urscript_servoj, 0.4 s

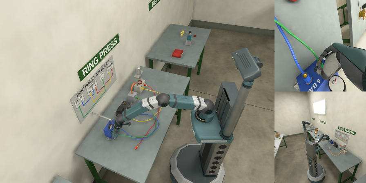R joints -6 64 59 32 -77, 772 44 50, 26 -56 -78, 33 81 -48, 1, tips 20 35 107, 19 56 108, 6 45 62. Torso joints 660. Base. Camera 453 1008 1473, 7 -71 -70, -100 -4 -7
servoj([-0.1004, 1.1213, 1.0368, 0.5608, -1.3425])
rq_move(253)
set_thumb([0.020, 0.035, 0.107])
set_index([0.019, 0.056, 0.108])
set_middle([0.006, 0.045, 0.062])
set_torso([0.660])
set_base([0.000, 0.000, 0.0000])

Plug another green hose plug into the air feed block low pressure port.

servoj([-0.0901, 1.1147, 1.0418, 0.5431, -1.3418])
rq_move(255)
set_thumb([0.022, 0.062, 0.086])
set_index([0.025, 0.030, 0.087])
set_middle([0.006, 0.045, 0.063])
set_base([0.000, 0.000, 0.0006])
